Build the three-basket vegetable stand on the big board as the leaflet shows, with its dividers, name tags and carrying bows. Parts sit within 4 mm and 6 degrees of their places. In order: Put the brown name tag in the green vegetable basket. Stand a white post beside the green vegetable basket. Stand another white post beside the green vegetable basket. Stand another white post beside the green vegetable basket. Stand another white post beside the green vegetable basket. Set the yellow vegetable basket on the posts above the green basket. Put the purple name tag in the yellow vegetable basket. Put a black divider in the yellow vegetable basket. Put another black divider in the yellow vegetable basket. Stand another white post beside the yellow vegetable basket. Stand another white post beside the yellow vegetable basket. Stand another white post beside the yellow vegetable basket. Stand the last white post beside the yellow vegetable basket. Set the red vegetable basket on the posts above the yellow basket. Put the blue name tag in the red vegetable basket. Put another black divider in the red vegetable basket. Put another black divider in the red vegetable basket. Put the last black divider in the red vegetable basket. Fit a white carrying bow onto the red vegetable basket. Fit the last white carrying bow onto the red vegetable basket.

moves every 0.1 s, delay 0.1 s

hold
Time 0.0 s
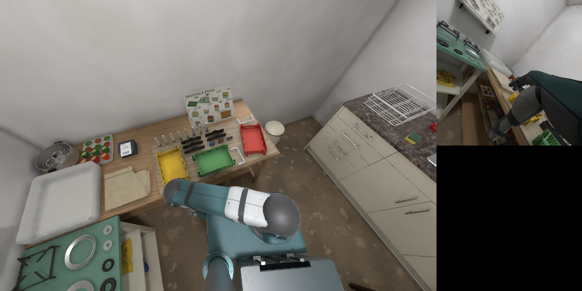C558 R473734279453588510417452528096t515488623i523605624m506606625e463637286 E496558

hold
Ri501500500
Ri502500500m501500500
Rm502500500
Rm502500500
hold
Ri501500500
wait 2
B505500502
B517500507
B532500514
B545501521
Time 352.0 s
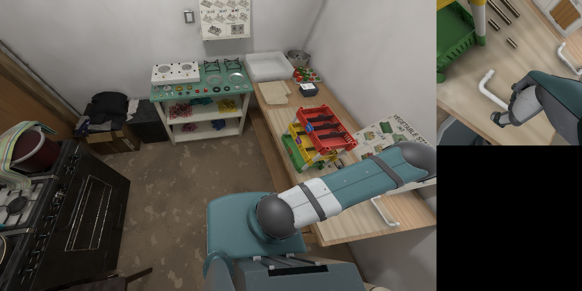C558 R654713308441580492580560511014t524513624i521542564m505541611e617581289 E496558

hold
hold
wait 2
Rt502499500i500498503
Rt500494501i500495525m500498494
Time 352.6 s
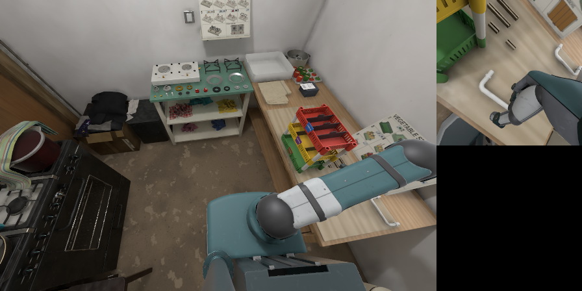C558 R654711308441580492579560511014t525512624i521542564m505541611e616578289 E496558

Rt494486501i500512552m501497481
Rt491481500i498551556m501500471
Rt492483498i497561534m501503475
Rt495489498i496548507m501505483
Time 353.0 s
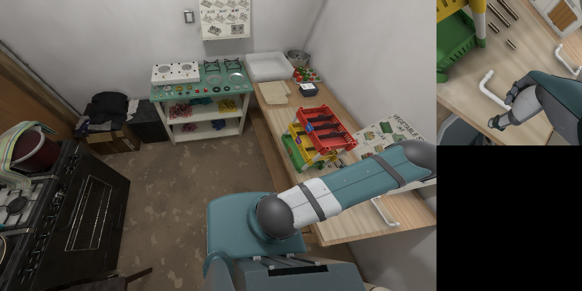C558 R654711308441580492579560511032t521499626i520554618m506538591e616578289 E496558

Ri496524496
Rt498498499
Rm500501499
R501500500500501499500t499512501i499486501
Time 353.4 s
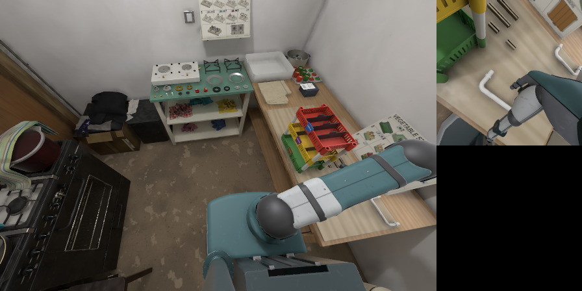C558 R654711308441580492579560511070t516489623i516604624m507543575e616578289 E496558

R502500500501503496500t500517501i500483501
R503500500502504494500t500515501i500486501
R504500501503505493500t500512500i500488500
R505500501503505493500t500513500i500487500
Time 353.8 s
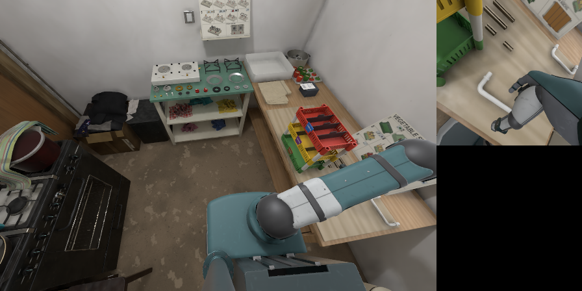C558 R655711308444583496582556509048t515504624i515589625m507544574e615577289 E496558

R505500500503505493500t500513500i500489500
R504501500503505493500t500511500i500488500
R504501500503506493500t500509500i500489500
R504501500503506493500t500509500i500495500
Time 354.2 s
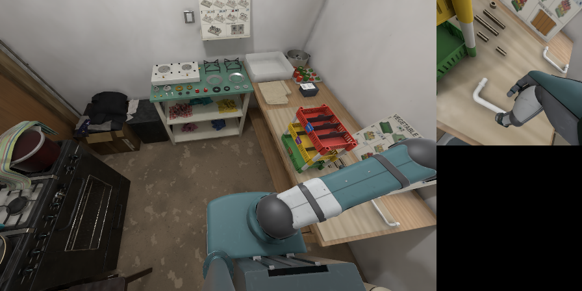C558 R657712308454589504589546504024t515519625i515572626m507544574e615575288 E496558

R504501500504505493500t500499500i500498500
R505501501504505492500t501506498i501491498m500500499
R504501501504505493500t500503500i500497500m499500500
R504501500504505493500t500507499i500495499m500500499
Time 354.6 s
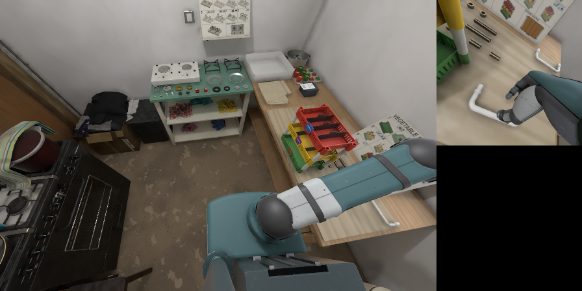C558 R660712309465593513594535499014t515525624i516564625m507544574e614574287 E496558

R504501500504505493500t499501501i499503501m500500501
R505501500504505493500
R504501500504505493500
R504501501504505493500
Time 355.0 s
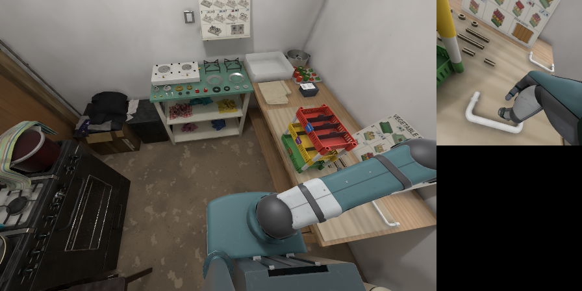C558 R662713309475595519596527494012t515528624i515566625m506544574e615574287 E496558

R504501501505505493500
R504502500505505493500
R504502500505504493500
R504502500505504493500
